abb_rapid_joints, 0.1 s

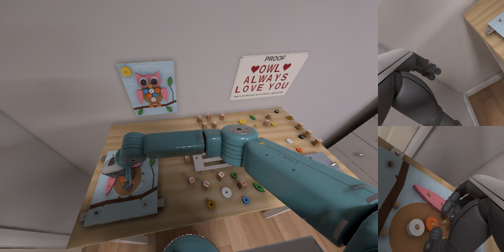R joints 75 -7 -88 81 55 -55 17, 395 209 36, 0 0 -100, 26 96 0, 15, tips 17 26 106, 17 69 107, 6 43 74. L joints -21 38 68 142 67 -100 9, 282 468 167, 0 0 -100, -98 -17 0, 96, tips 15 12 123, 21 -106 124, 4 -106 125. Torso joints 263. Base. Head -9 46. Camera 166 -12 519, 69 -10 -72, -15 -99 0
T_ROB_R: MoveAbsJ [74.7,-7.5,-88.3,81.4,54.9,-55.3,16.6], vmax, fine, tool0;
T_ROB_R: g_MoveTo 15.3;
T_ROB_R: Set_thumb [16.9,25.6,106.5];
T_ROB_R: Set_index [17.2,68.6,107.5];
T_ROB_R: Set_middle [6.4,43.3,73.6];
T_ROB_L: MoveAbsJ [-20.5,38.2,67.6,142.0,66.9,-100.0,9.3], vmax, fine, tool0;
T_ROB_L: g_MoveTo 96.0;
T_ROB_L: Set_thumb [15.2,12.0,123.1];
T_ROB_L: Set_index [21.2,-105.7,124.2];
T_ROB_L: Set_middle [4.1,-106.2,125.3];
Set_torso [263.2];
Set_base [0.0,0.0,0.0];
Set_head [-8.6,45.9];

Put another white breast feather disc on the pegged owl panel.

T_ROB_R: MoveAbsJ [76.1,-5.1,-86.9,86.0,54.5,-58.1,19.6], vmax, fine, tool0;
T_ROB_R: g_MoveTo 17.3;
T_ROB_R: Set_thumb [16.9,24.0,106.5];
T_ROB_R: Set_index [17.2,68.5,107.4];
T_ROB_R: Set_middle [6.4,43.8,73.4];
T_ROB_L: MoveAbsJ [-20.5,38.2,67.6,142.1,66.9,-100.0,9.4], vmax, fine, tool0;
Set_base [0.1,0.2,0.0];
Set_head [-8.7,45.9];
